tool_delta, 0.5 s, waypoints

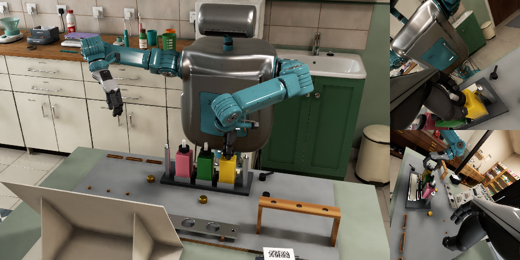R -280 580 1264, 1 100 1, 50 0 -86, 42, tips 15 18 124, 24 75 125, 6 75 126. L 107 678 1143, 0 100 -3, -4 -3 -100, 42, tips 15 -18 124, 24 -75 125, 6 -75 125. Base. Camera 834, 0 46 89, 100 0 0

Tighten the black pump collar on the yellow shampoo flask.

R500500500500500500499t500500500i500500500m500500500 L501499500500502374501t500500500i500500500m500500500
